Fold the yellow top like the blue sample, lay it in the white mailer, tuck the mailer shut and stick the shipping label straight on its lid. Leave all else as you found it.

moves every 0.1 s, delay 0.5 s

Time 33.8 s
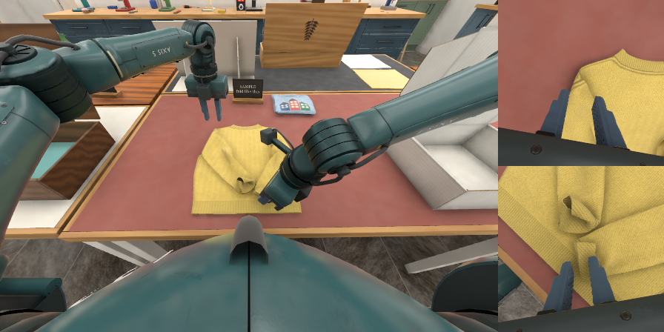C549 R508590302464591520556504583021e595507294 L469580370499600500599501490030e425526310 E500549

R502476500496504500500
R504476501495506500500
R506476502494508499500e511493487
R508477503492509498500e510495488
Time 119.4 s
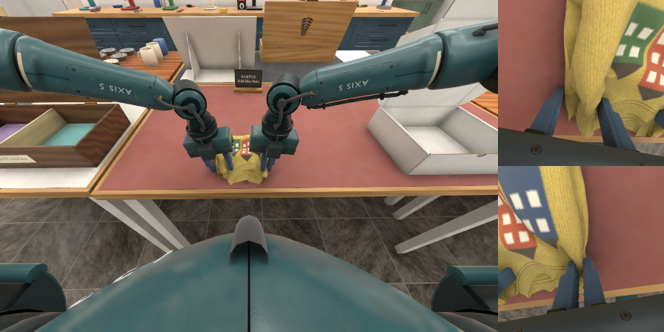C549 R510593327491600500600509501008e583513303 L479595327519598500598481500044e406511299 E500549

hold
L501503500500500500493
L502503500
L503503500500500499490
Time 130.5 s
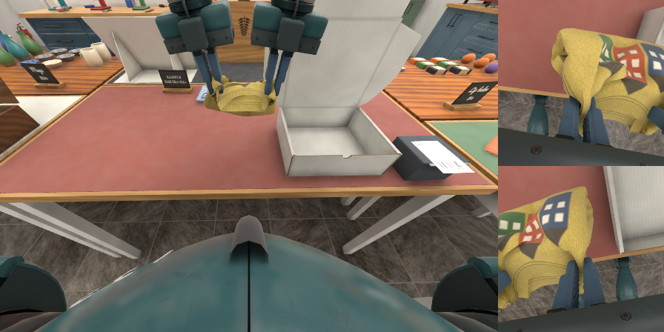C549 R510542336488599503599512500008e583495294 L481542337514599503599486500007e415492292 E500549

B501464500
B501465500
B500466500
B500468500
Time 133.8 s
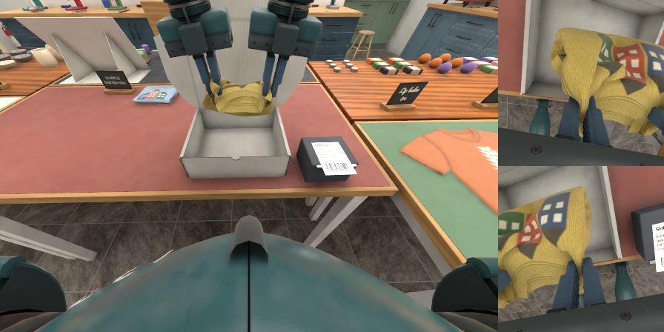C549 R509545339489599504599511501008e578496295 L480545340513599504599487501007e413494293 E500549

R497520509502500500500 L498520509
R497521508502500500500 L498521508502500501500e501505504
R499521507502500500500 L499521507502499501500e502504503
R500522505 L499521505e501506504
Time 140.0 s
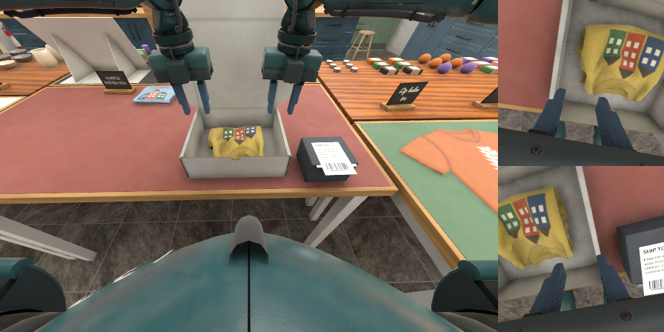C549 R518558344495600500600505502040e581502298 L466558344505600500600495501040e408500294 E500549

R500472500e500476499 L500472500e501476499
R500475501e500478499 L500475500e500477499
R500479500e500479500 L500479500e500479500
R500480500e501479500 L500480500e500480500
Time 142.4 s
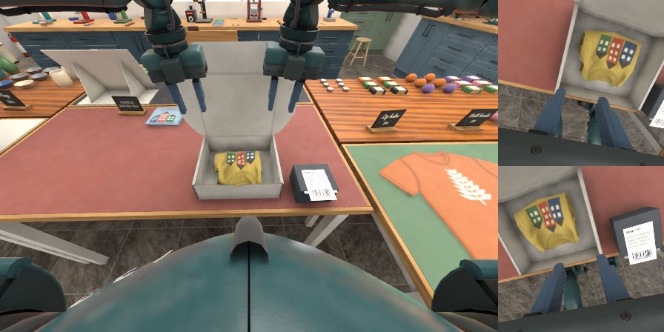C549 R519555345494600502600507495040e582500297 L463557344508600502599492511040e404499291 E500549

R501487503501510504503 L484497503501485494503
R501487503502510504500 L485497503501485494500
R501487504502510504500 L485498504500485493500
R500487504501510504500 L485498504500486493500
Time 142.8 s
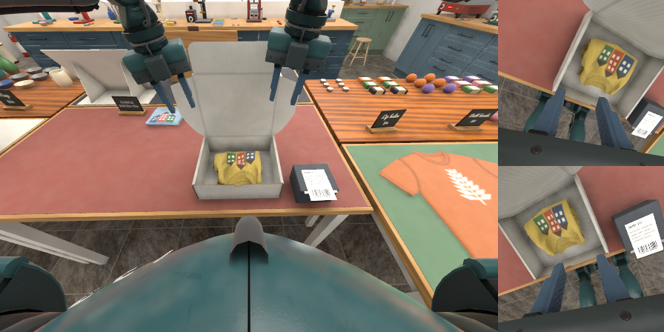C549 R519550346490599506597511479040e584498295 L455556345516599506593483532040e396501286 E500549

R500488504501511504500 L486499504500486493500
R500488504501511504500 L487498504499486492500
R501488504501510505500 L488498504499486492500
R500488504500510505500 L489499505499486492500
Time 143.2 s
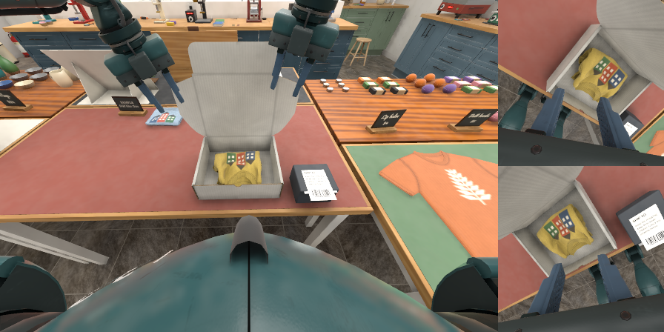C549 R520544347485598510592518465043e586496292 L449555346523597512582474552043e390502281 E500549

R500489504500510505500e501494495 L489500505499486492500e491504491
R500489505501510505500 L489500504498486492500
R500488505501510505500 L491499504498487491500
R500488504500510506500 L492500505498487491500
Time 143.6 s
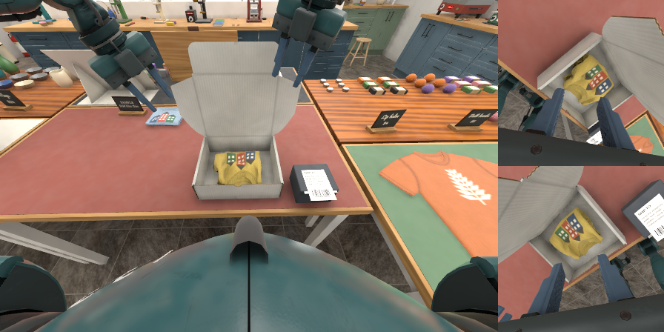C549 R520539349480597514584524451043e587495291 L443554348531594516565467568043e384505277 E500549

R499488505500509506500 L491501506498487491500
R498488505501509506500 L491501506498487490500
R498487505501510506500 L491501507498487490500
R498487505500510506500 L492501507497488490500
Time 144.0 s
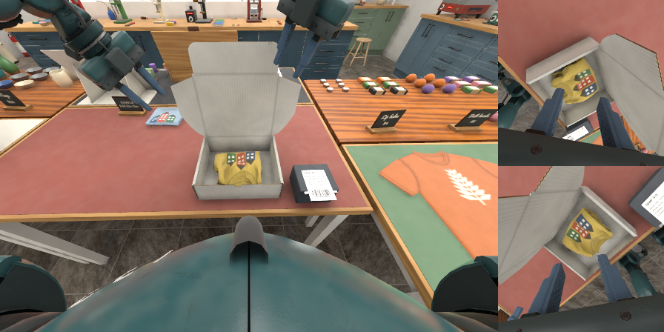C549 R520534351476595519573531439043e588493289 L439554350538590521545462581043e381508273 E500549

R498488506500509506500 L492501507497488490500
R497488507500509506500 L492501507497489490500
R496488507500509507500 L493502507497489489500
R496489507500509507500 L493502508497489489500
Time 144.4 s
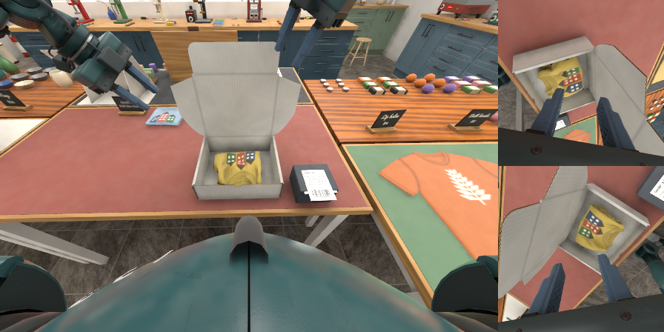C549 R519529353470592523561537430043e589492287 L435555353546585527523460589043e377512271 E500549

R496490508500508507500 L493503509496489489500
R496491508500508508500 L493503509496489488500e498504498
R496493509500508508500 L494503509496490488500
R496494510499508508500 L495502509496490488500
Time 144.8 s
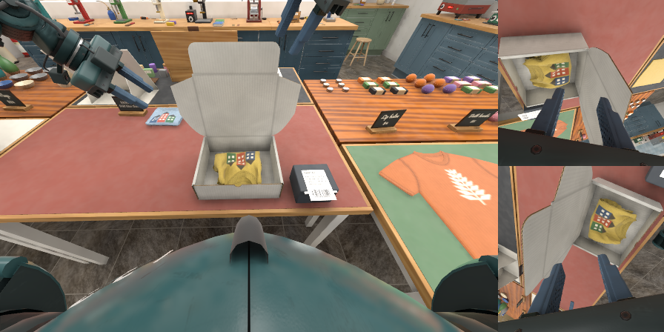C549 R518523356465589528546543422043e589491287 L432555356554578531501462593043e375515269 E500549

R495495511499507508500 L495504509495491488500
R495498512499507509500 L494504510495491488500
R495500513499507510500 L495504510495491487500
R495502516498506510500e499505505 L497504510495491487500
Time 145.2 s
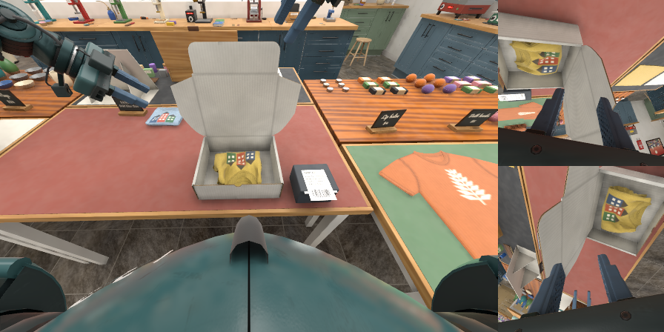C549 R516519359459585533531547417043e589491287 L429556359561570536480470593043e374517268 E500549

R494504518498505509500 L497505511495492488500
R494505517498504508500 L497505509495494489500
R495505515499503507500 L498504508496495490500
R496503512499503506500 L500502506498496493500
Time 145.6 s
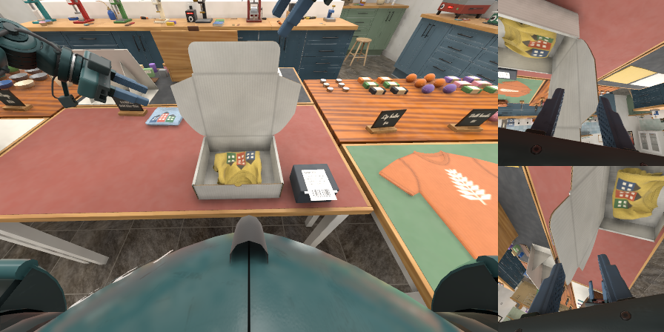C549 R514518364451580536516549414043e589493288 L427558364568561540462482591043e373521269 E500549

R497502508499502504500 L500501504498497495500
R498501504
hold
R500500500 L500500500
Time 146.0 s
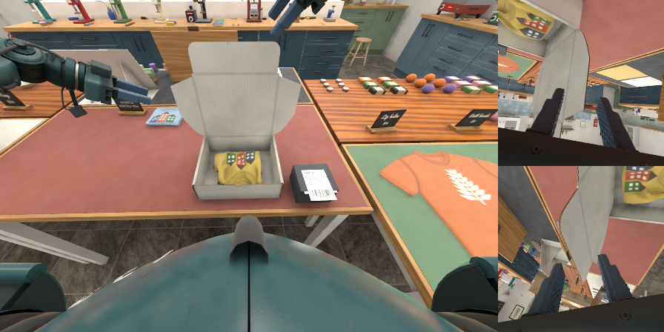C549 R512520371444574537504547412043e587496292 L426560368573553543451496587043e373524270 E500549

hold
hold
R500504502
R500509505
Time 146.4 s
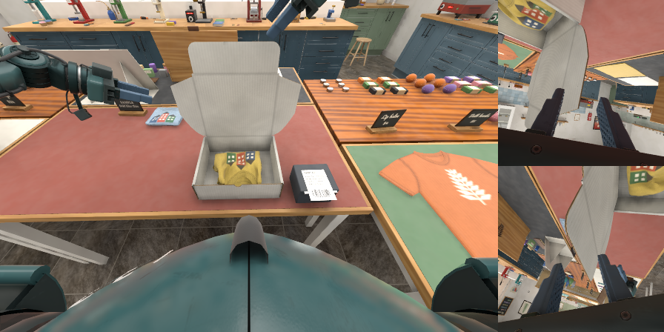C549 R511521374442572537501547412043e586498293 L426560369574550544449500586043e374525271 E500549

R500513507
R500514508
R500515508
R499516509
R499515509
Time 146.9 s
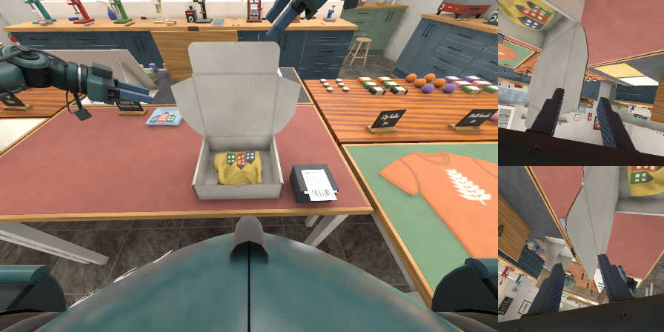C549 R511523375442572538501547412043e586498294 L426560369574550544449500586043e374525271 E500549

R500514508
R500511506
R500509504501500500493
R500507500
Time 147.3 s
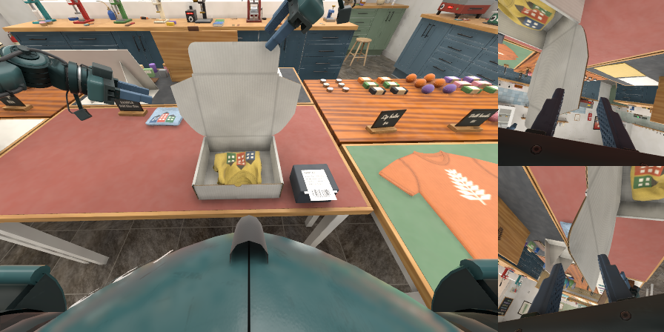C549 R510529378442572537501547412043e585502296 L426560369574550544449500586043e374525271 E500549

R500505496502500500490
R500503494504500501500
R501503493504500500492
R501504493504500500500
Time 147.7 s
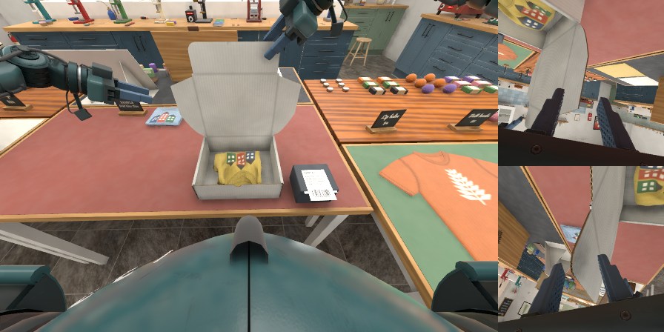C549 R510534381442572538501547412038e585504298 L426560369574550544449500586043e374525271 E500549

R500504493505501500493
R500506492506501500500
R500506493506500500492e509495491
R500508494506500500500
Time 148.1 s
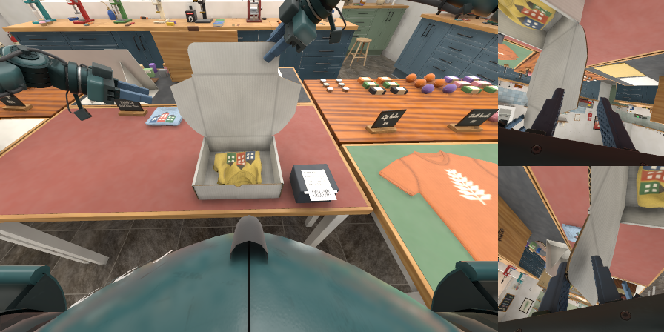C549 R510536379442570541501551414020e588504296 L426560369574550544449500586043e373525271 E500549

R500507496507500500500
R500508496508500499500
R500508497509500499500
R500508498510501500500
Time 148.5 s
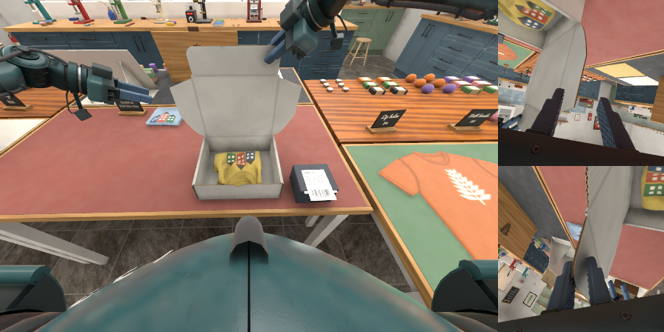C549 R510537375442566547501558419010e593503293 L426560369574550544449500586043e374525271 E500549

R501509498511501500500
R501509498512501500500e502490492
R501509498513501500500e501491493
R501508498512500500500e503498496
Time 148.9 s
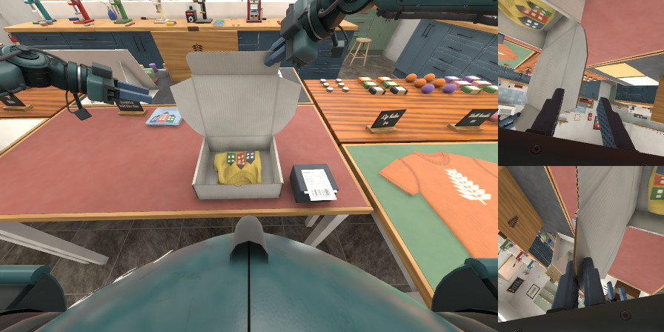C549 R510538373442560554501568426008e596501289 L426560369574550544449500586043e374525271 E500549

R500509498510500499500e510514502
R500508499511500499500
R501508499513500500500
R501507500513500500500
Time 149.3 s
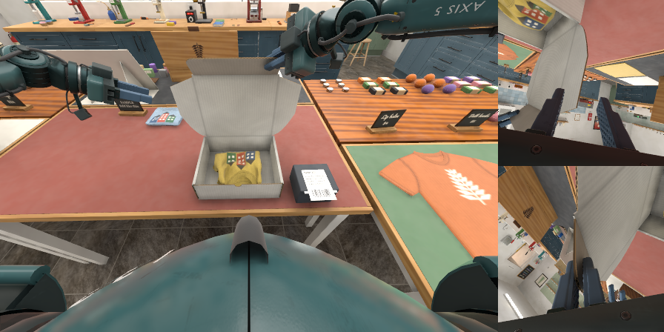C549 R511540371442549565500580440007e597497286 L426560369574550544449500586043e374525271 E500549

R501507500513501500500
R501507500514501500500
R501507500514500501500e509545505
R500507500513500501500e507549504
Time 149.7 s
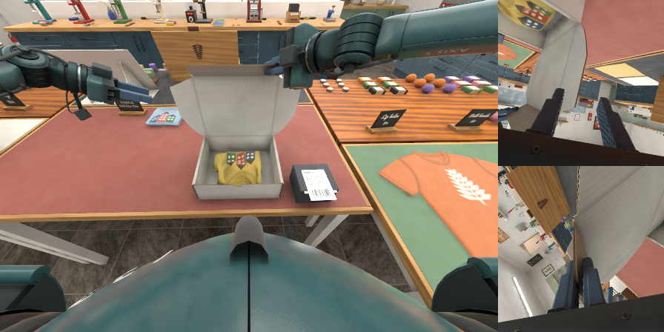C549 R510542370441537572501589454007e603507287 L426560369574550544449500586043e374525271 E500549

R499507500511500500500e504559503 Le500500500
R499506501510500500500e500569500
R499506501510500500500e493574497
R500506501511500500500e487576492
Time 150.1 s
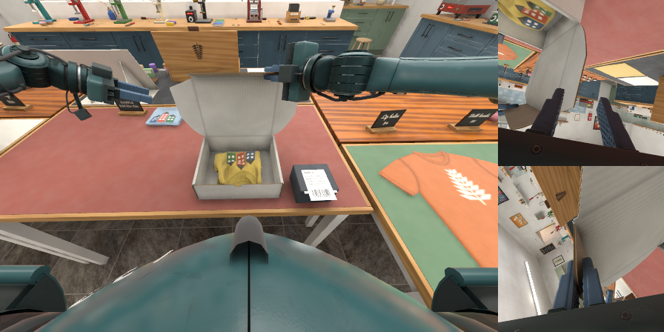C549 R510544369441522578500596473007e609524289 L426560369574550544449500586043e374525271 E500549

R500506501511500500500e480574488
R501507502512501500500e473572484
R502507502512501500500e470565481
R502506503508501500500e478542486
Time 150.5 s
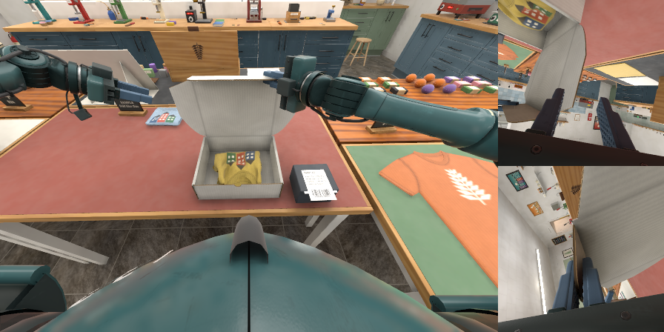C549 R510546368440509580500599488007e609550289 L426560369574550544449500586043e373525271 E500549

R502504503e490517493
R502503502501501500500e497505498
Re499502499
hold
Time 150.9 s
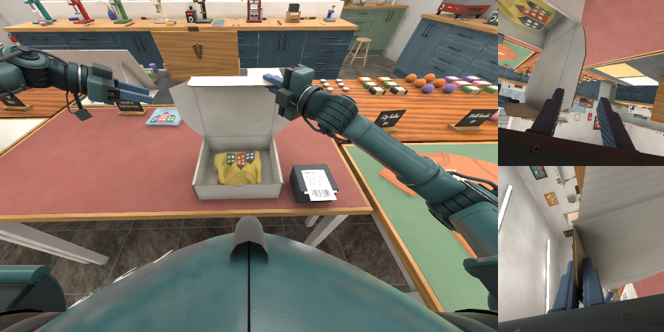C549 R510547368440496580500600505007e599579283 L426560369574550544449500586043e374525271 E500549

R500500500500500500500
hold
hold
hold
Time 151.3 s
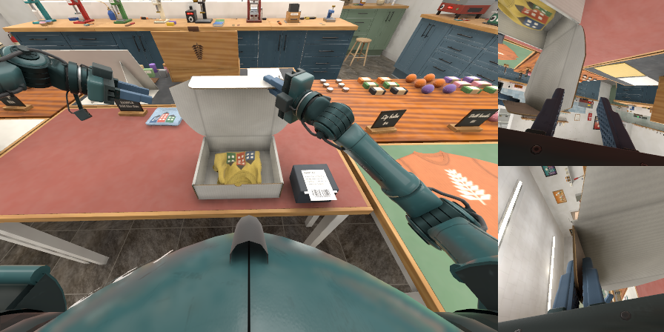C549 R510548368441493580500600508007e597583282 L426560369574550544449500586043e374525271 E500549

hold
R501502501501500500500
R501506503504500500500e493512494
R502510504508501501500e485524488
R502510504511501501500e481528484
R502509503513500500500e482525484
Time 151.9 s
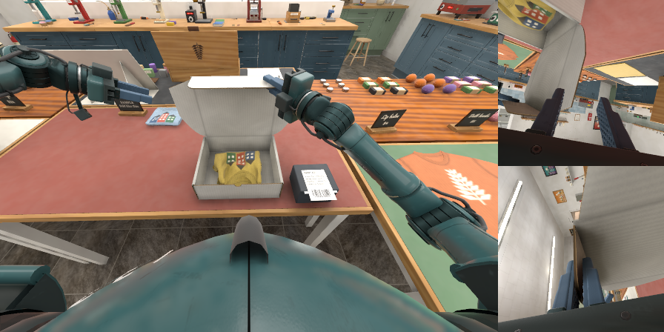C549 R510547368441493580500600508007e597583282 L426560369574550544449500586043e374525271 E500549

R502508502514500500500
R502508503514501501500
R501508503513501501500
R501508503511501500500
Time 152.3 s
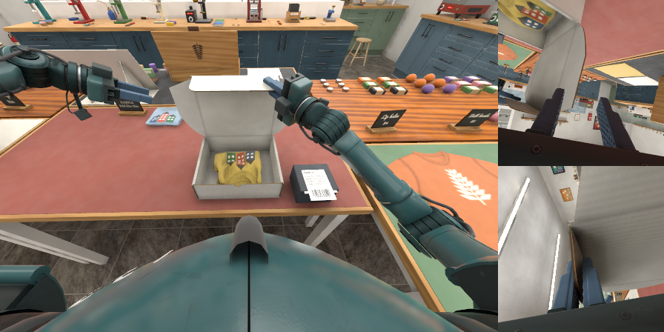C549 R510550369441484580500598519007e592591278 L426560369574550544449500586043e374525271 E500549

R502508503508501500500
R502507503506501500500
R501507503505500500500
R501507503504500500500
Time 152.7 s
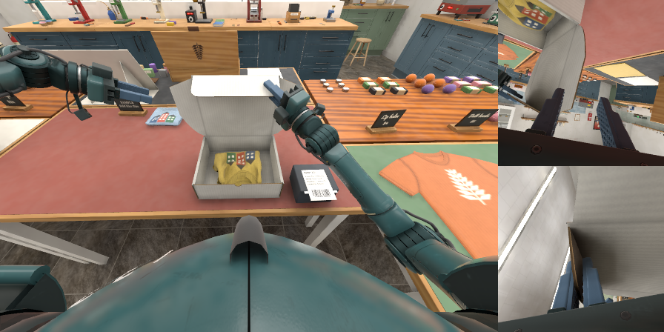C549 R510552369441467574499592539007e587596274 L426560369574550544449500586043e374525271 E500549

hold
hold
hold
R500500501500500500500
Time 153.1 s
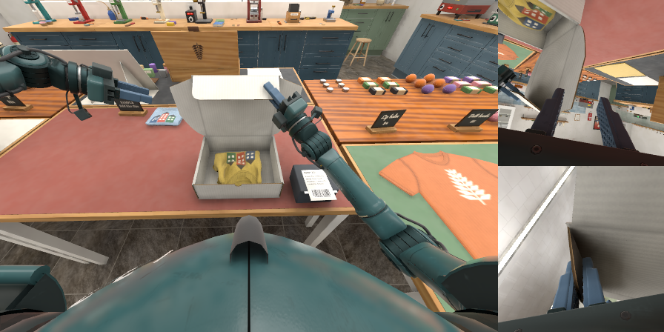C549 R510553370442458570499586550007e585598274 L426560369574550544449500586043e374525271 E500549

hold
hold
R501502500
R500500500
hold
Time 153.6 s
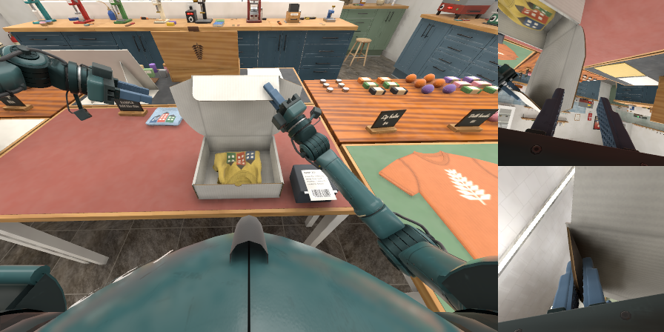C549 R510553370441457569498585552007e585598274 L426560369574550544449500586043e374525271 E500549

hold
hold
hold
R501501501500500500540
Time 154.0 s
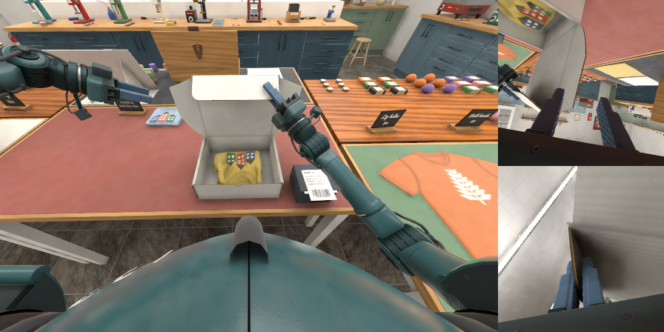C549 R510553370441457568498585553007e585598274 L426560369574550544449500586043e374525271 E500549

R501501501500500500540
R500501500500500500540
R500501500500500500536
hold
R500500500
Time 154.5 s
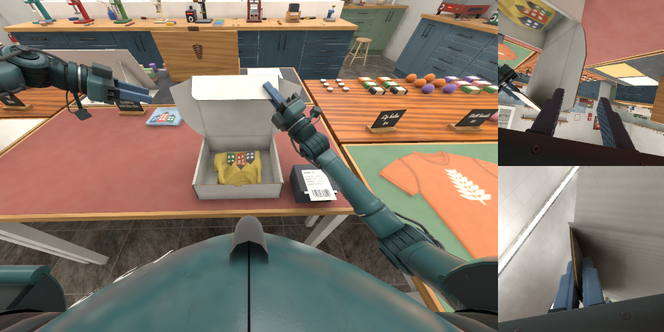C549 R510552370441457569498585552007e585598274 L426560369574550544449500586043e374525271 E500549

hold
hold
hold
hold
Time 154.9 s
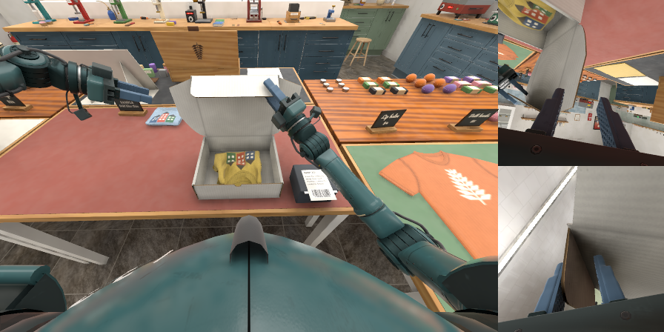C549 R510553370442457569498585552042e585598274 L426560369574550544449500586043e374525271 E500549

hold
hold
hold
hold
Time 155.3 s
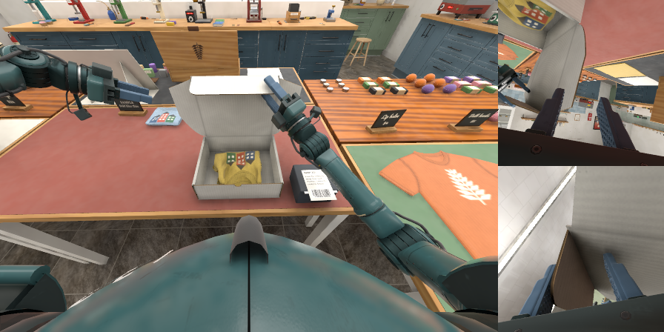C549 R510552370442457569498585552056e585598274 L426560369574550544449500586043e374525271 E500549

R502503498497501499516
R504505495494501499534
R503501493493501499500
R501495493494500499500
R499495496496500500500
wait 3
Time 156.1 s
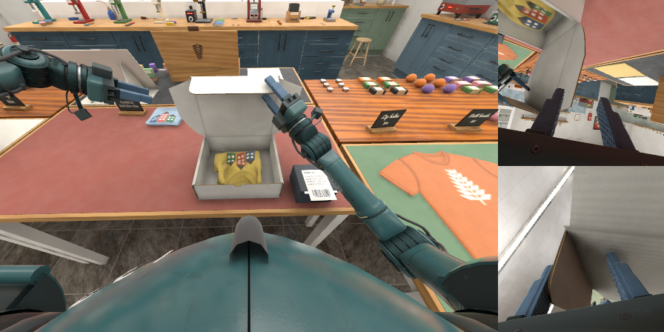C549 R511554369442462572500588547072e586598272 L426560369574550544449500586043e374525271 E500549

hold
R502500498498499500500
R504500495496498500497
R506500493493497500500e512496496
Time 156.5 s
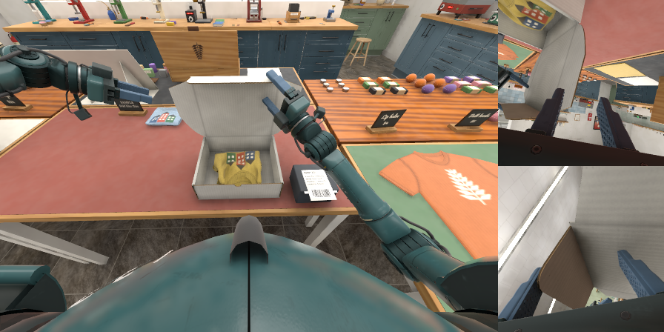C549 R511552367442465574500590543090e586598272 L426560369574550544449500586043e374525271 E500549

R508500491490497500500e513496495
R511500489488496500500e516494494
R513499488486495500494e518492494
R513500489485495501500e520489496
R512500491485496502500e521486497
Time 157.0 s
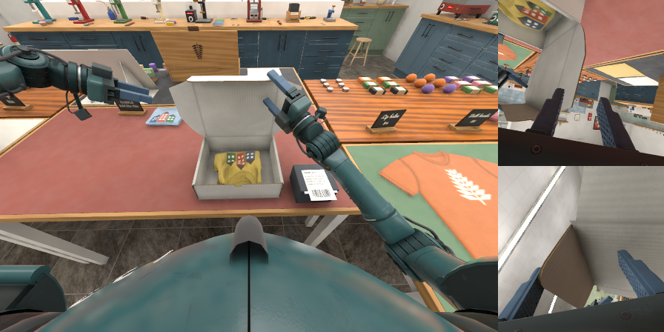C549 R512552366441468574499592539087e589597271 L426560369574550544449500586043e374525271 E500549

R512499494485496503500e520484499
R513499497486496504494
R513500499486496504500
R513500499485497505500
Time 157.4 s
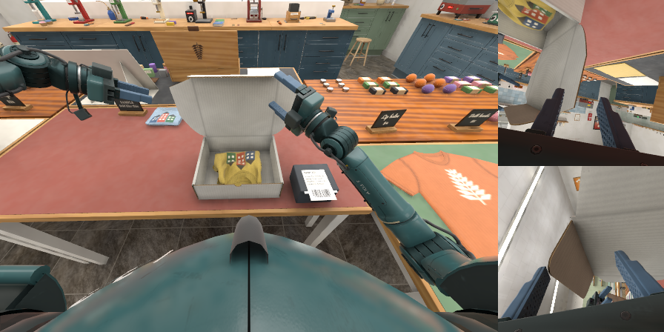C549 R517552361436482575497598520081e597594268 L426560369574550544449500586043e374525271 E500549

R513500499485497505500
R513501499486497505495
R513501500486498506500
R513501499485498506500
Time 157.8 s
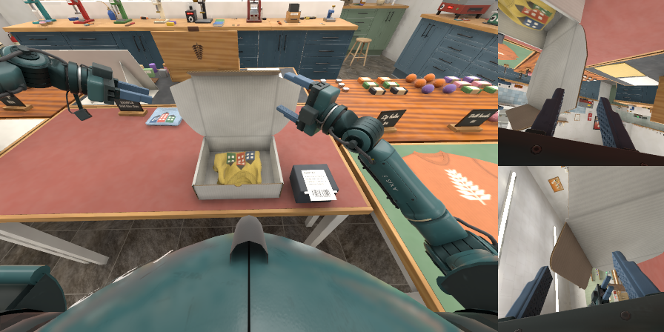C549 R523552359432495574491600498075e605587268 L426560369574550544449500586043e374525271 E500549

R513501499485498505500
R512501500486498505496
R512501500486499506500
R512502500485500506500
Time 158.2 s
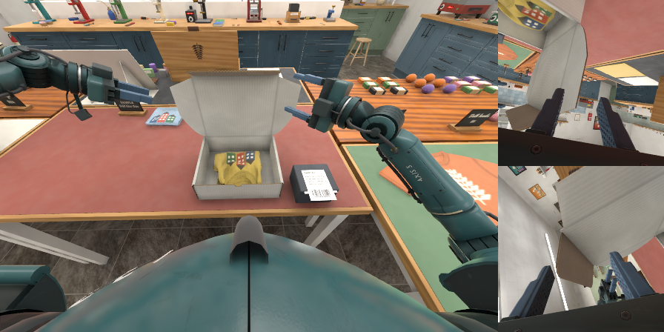C549 R528552359429506570484596476070e610581267 L426560369574550544449500586043e374525271 E500549

R512502500485500506500
R512502500485500506495
R511502500485500505500
R511502500485500505500
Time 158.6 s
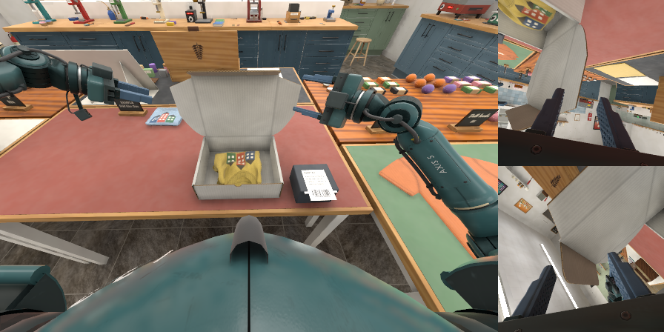C549 R534553358426514566477586455066e614577267 L426560369574550544449500586043e374525271 E500549

R510502501485500505500
R510502502485501504494
R510503503485501504500
R510504505485501504500
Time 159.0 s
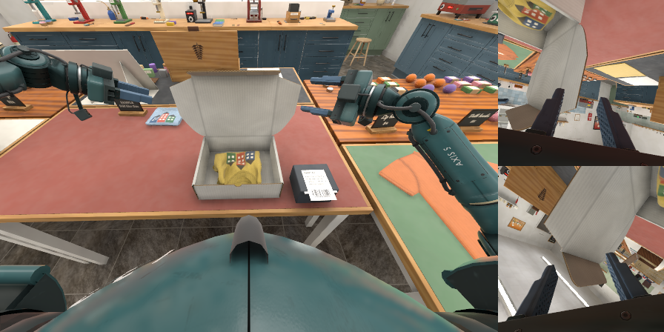C549 R539554358425522562469571437061e616574267 L426560369574550544449500586043e374525271 E500549

R510505508485502503500
R509504510485502503495
R509504511485503503500
R509505512484503503500
